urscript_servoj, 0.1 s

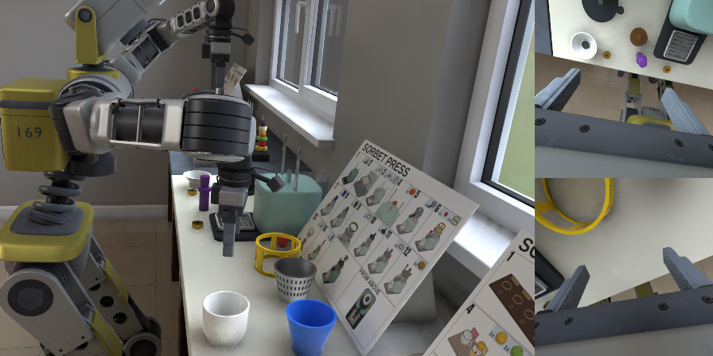R joints 104 51 -114 132 -92 74 -86, 320 -172 78, 0 1 -100, -26 -97 -1, 100. L joints 136 61 -100 115 124 -107 58, 325 251 327, 0 -1 -100, 0 -100 1, 110. Torso joints 389. Base. Camera 170 -1063 497, 22 93 -30, 97 -21 8
servoj([1.8208, 0.8924, -1.9910, 2.3002, -1.6033, 1.2897, -1.4973]) # right
rq_move(24) # right
servoj([2.3716, 1.0588, -1.7405, 2.0033, 2.1636, -1.8753, 1.0095]) # left
rq_move(0) # left
set_torso([0.389])
set_base([0.000, 0.000, 0.0000])

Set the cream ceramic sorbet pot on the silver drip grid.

servoj([1.8579, 1.1019, -2.0135, 2.3477, -1.6037, 1.3466, -1.5985]) # right
servoj([2.3722, 1.0583, -1.7404, 2.0036, 2.1637, -1.8762, 1.0101]) # left
set_base([0.000, 0.000, 0.0002])
